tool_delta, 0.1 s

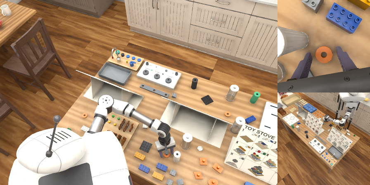R 66 1392 479, 8 96 -28, -96 0 -29, 58. Base. Camera 2249, -6 82 56, 100 8 0

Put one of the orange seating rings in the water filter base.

R500500500500500500460
